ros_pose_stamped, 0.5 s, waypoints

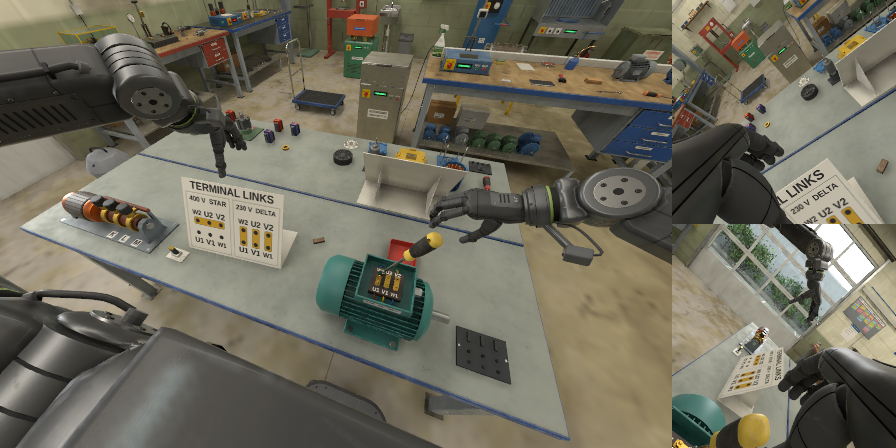R 449 -91 466, 4 37 -93, 1 93 37, 56, tips 13 5 104, 18 73 106, 3 74 105, -11 74 102, -23 76 92. L 443 370 528, 0 0 -100, -98 -21 0, 81, tips 13 10 103, 18 -89 104, 3 -90 105, -11 -90 102, -24 -88 86. Base. Camera 126 26 802, 61 21 -77, 33 -94 0
right_pose: {position: {x: 0.4490, y: -0.0915, z: 0.4664}, orientation: {x: 0.010, y: 0.982, z: 0.190, w: 0.020}}
right_gripper: {position: 0.0558}
right_thumb: {thumb_x: 0.0126, thumb_y: 0.0051, thumb_z: 0.1044}
right_index: {index_x: 0.0181, index_y: 0.0732, index_z: 0.1058}
right_middle: {middle_x: 0.0033, middle_y: 0.0738, middle_z: 0.1050}
right_ring: {ring_x: -0.0106, ring_y: 0.0740, ring_z: 0.1024}
right_little: {little_x: -0.0231, little_y: 0.0755, little_z: 0.0915}
left_pose: {position: {x: 0.4434, y: 0.3695, z: 0.5276}, orientation: {x: 0.778, y: -0.629, z: -0.001, w: 0.001}}
left_gripper: {position: 0.0806}
left_thumb: {thumb_x: 0.0126, thumb_y: 0.0104, thumb_z: 0.1033}
left_index: {index_x: 0.0177, index_y: -0.0890, index_z: 0.1043}
left_middle: {middle_x: 0.0034, middle_y: -0.0895, middle_z: 0.1053}
left_ring: {ring_x: -0.0105, ring_y: -0.0901, ring_z: 0.1021}
left_little: {little_x: -0.0237, little_y: -0.0879, little_z: 0.0857}
base: {forward: 0.0000, left: 0.0000, turn_left: 0.000}

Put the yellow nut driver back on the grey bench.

right_pose: {position: {x: 0.4484, y: -0.0723, z: 0.4193}, orientation: {x: 0.010, y: 0.982, z: 0.190, w: 0.020}}
right_gripper: {position: 0.0445}
right_thumb: {thumb_x: 0.0127, thumb_y: 0.0146, thumb_z: 0.1044}
right_index: {index_x: 0.0181, index_y: 0.0693, index_z: 0.1056}
right_middle: {middle_x: 0.0033, middle_y: 0.0698, middle_z: 0.1050}
right_ring: {ring_x: -0.0106, ring_y: 0.0700, ring_z: 0.1024}
right_little: {little_x: -0.0231, little_y: 0.0715, little_z: 0.0915}
left_pose: {position: {x: 0.4435, y: 0.3691, z: 0.5277}, orientation: {x: 0.776, y: -0.630, z: -0.001, w: 0.003}}
base: {forward: -0.0007, left: 0.0001, turn_left: 0.000}
